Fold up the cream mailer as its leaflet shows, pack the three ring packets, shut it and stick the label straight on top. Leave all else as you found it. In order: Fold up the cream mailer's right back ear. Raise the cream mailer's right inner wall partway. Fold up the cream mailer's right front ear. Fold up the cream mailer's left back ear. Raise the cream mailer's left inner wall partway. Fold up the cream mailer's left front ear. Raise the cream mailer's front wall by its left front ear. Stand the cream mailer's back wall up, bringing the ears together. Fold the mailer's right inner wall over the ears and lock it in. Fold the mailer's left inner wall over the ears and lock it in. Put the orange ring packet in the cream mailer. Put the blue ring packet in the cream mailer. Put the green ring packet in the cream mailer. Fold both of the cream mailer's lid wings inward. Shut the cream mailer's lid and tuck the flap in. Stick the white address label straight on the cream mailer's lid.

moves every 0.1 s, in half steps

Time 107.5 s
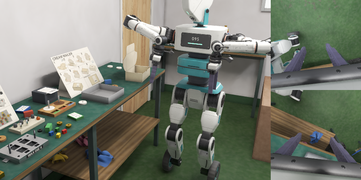C520 R525645687483598504482500402100e489557738 L611645635500600500449500414070e686576625

hold
B504500500
B511500500
B518500500
B525500500
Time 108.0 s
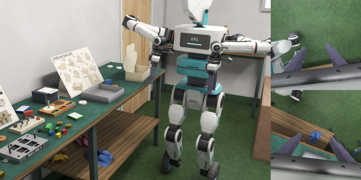C520 R522645682483598503482500402100e487557734 L608645630500600500449500414070e683576622

B531500501
B536500501
B542500500
B547500500
B552500501
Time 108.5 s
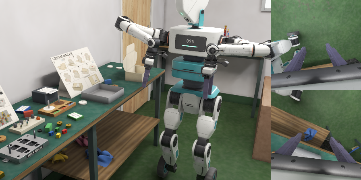C520 R511645662483598503482500402100e476557716 L597645611500600500449500414070e672576604

B556500501
B560500500
B563500500
B566500501
B568500501
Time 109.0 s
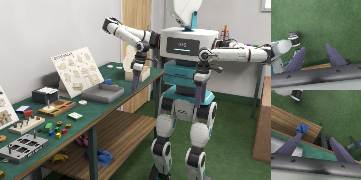C520 R495645635483598503482500402100e458557686 L581645584500600500449500414070e655576574

B570500501
B571500501
B570500501
B570500500
B569500500
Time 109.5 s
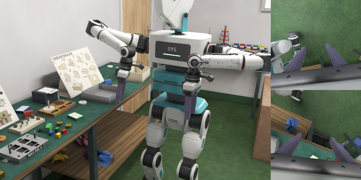C520 R475645601483598504483500402100e438557652 L561645550500600500450500414070e635576541

B567500501
B565500501
B562500501
B558500501
B554500500
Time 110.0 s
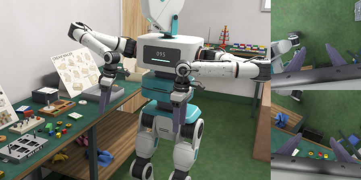C520 R455645567483598504483501401100e420557620 L541645516500600500450500413070e617576510

B550500500
B545500501
B540500501
B534500500
B528500500
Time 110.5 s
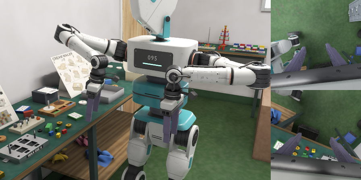C520 R444645548483598504483501401100e407557599 L531645498500600500450500413070e605576489

B521500500
B515500500
B509500500
hold
hold
